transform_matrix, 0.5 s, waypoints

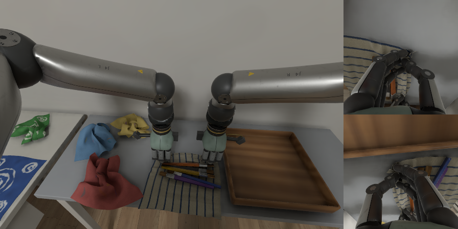R 514 -99 19, -3 0 -100, -100 1 3, 0, tips 0 -12 145, 23 -6 144, 0 4 148, -23 -6 144. L 506 73 19, -2 1 -100, 100 -1 -2, 0, tips 0 10 145, 23 5 143, 0 -6 148, -23 5 144. Base. Camera 139 8 550, 75 7 -65, 9 -100 0
right matrix: -0.010 -0.999 -0.031 0.514 -1.000 0.010 0.005 -0.099 -0.005 0.031 -1.000 0.019; gripper: 0.000; thumb: 0.000 -0.012 0.145; index: 0.023 -0.006 0.144; middle: 0.000 0.004 0.148; ring: -0.023 -0.006 0.144
left matrix: 0.013 1.000 -0.020 0.506 1.000 -0.013 0.006 0.073 0.005 -0.020 -1.000 0.019; gripper: 0.000; thumb: 0.000 0.010 0.145; index: 0.023 0.005 0.143; middle: 0.000 -0.006 0.148; ring: -0.023 0.005 0.144
base: 0.000 0.000 0.000

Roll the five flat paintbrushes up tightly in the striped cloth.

right matrix: -0.010 -0.999 -0.035 0.511 -1.000 0.010 0.002 -0.099 -0.002 0.035 -0.999 0.016; thumb: 0.000 0.001 0.139; index: 0.023 -0.007 0.143; middle: 0.000 -0.006 0.143
left matrix: 0.014 1.000 -0.023 0.503 1.000 -0.014 0.007 0.074 0.006 -0.023 -1.000 0.015; thumb: 0.000 -0.004 0.138; middle: 0.000 0.005 0.143
